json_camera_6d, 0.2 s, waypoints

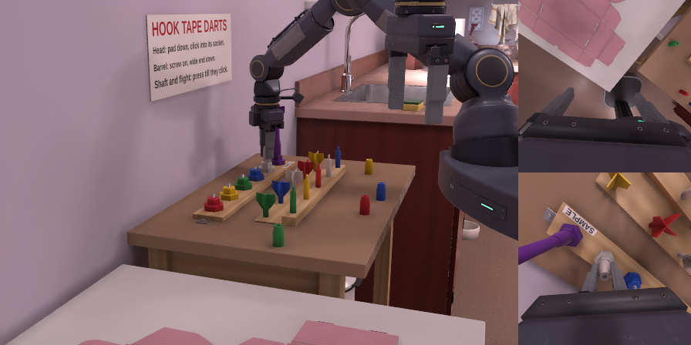R 21 -51 1610, 0 97 26, 40 23 -88, 21. L 208 -88 820, 1 97 26, -18 -25 95, 110. Camera 1266, 0 -97 -26
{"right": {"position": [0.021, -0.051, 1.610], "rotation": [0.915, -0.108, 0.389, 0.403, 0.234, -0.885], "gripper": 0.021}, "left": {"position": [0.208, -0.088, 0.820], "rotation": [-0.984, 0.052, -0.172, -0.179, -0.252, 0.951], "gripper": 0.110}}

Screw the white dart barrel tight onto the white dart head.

{"right": {"position": [0.020, -0.050, 1.609], "rotation": [0.995, 0.020, -0.097, -0.099, 0.257, -0.961], "gripper": 0.014}, "left": {"position": [0.208, -0.088, 0.820], "rotation": [-0.984, 0.052, -0.171, -0.179, -0.252, 0.951], "gripper": 0.110}}
